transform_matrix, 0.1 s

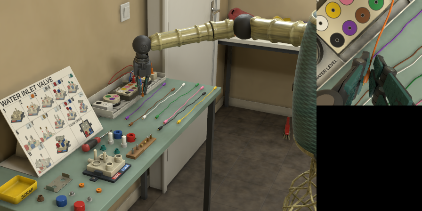R 928 -232 69, 6 -10 -99, -87 -50 0, 11. Base. Camera -23 1583 906, 39 -82 -41, -90 -43 0
matrix: 0.496 -0.866 0.063 0.928 -0.861 -0.499 -0.099 -0.232 0.117 -0.005 -0.993 0.069; gripper: 0.011
base: 0.000 0.000 0.000

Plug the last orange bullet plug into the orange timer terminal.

matrix: 0.618 -0.766 0.177 0.952 -0.734 -0.643 -0.219 -0.265 0.282 0.005 -0.959 0.084; gripper: 0.000
